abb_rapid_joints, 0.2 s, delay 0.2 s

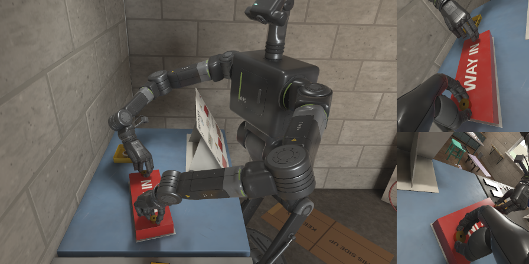R joints 68 36 -83 77 110 -70 -79, 456 -126 65, 0 0 -100, -35 94 0, 18, tips 14 29 124, 24 61 125, 6 62 125, -11 43 56, -22 42 51. L joints 81 38 -106 84 109 -36 -38, 505 118 64, -1 0 -100, -35 94 0, 18, tips 15 -30 124, 23 -62 124, 6 -63 124, -10 -43 56, -22 -42 51. Torso joints 389. Base. Camera 707 760 750, -42 -77 -49, -88 47 3
T_ROB_R: MoveAbsJ [67.9,36.3,-82.7,77.5,110.3,-69.6,-78.8], vmax, fine, tool0;
T_ROB_R: g_MoveTo 17.7;
T_ROB_R: Set_thumb [14.4,29.3,124.1];
T_ROB_R: Set_index [24.0,61.4,125.1];
T_ROB_R: Set_middle [6.5,62.4,124.9];
T_ROB_R: Set_ring [-10.5,43.2,55.8];
T_ROB_R: Set_little [-22.2,42.2,50.7];
T_ROB_L: MoveAbsJ [81.4,38.4,-105.8,83.6,108.5,-36.0,-37.6], vmax, fine, tool0;
T_ROB_L: g_MoveTo 17.8;
T_ROB_L: Set_thumb [15.3,-29.7,123.9];
T_ROB_L: Set_index [23.4,-61.7,124.5];
T_ROB_L: Set_middle [6.3,-63.3,124.2];
T_ROB_L: Set_ring [-10.0,-43.0,56.1];
T_ROB_L: Set_little [-22.1,-41.7,50.7];
Set_torso [388.6];
Set_base [0.0,0.0,0.0];

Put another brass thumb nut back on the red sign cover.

T_ROB_R: MoveAbsJ [67.0,46.6,-86.3,95.8,90.9,-45.2,-30.9], vmax, fine, tool0;
T_ROB_R: g_MoveTo 2.7;
T_ROB_R: Set_thumb [19.5,49.2,118.0];
T_ROB_R: Set_index [21.7,50.2,121.2];
T_ROB_R: Set_middle [5.3,52.9,121.1];
T_ROB_R: Set_ring [-10.7,43.4,55.8];
T_ROB_R: Set_little [-21.7,41.8,51.0];
T_ROB_L: MoveAbsJ [73.8,28.5,-89.8,61.8,118.8,-69.4,-84.6], vmax, fine, tool0;
T_ROB_L: g_MoveTo 2.9;
T_ROB_L: Set_thumb [14.4,-47.6,118.9];
T_ROB_L: Set_index [21.8,-51.6,120.9];
T_ROB_L: Set_middle [5.6,-53.2,119.7];
T_ROB_L: Set_ring [-10.2,-42.8,56.0];
T_ROB_L: Set_little [-21.5,-41.9,51.3];
Set_torso [387.1];
Set_base [-0.1,0.2,0.0];
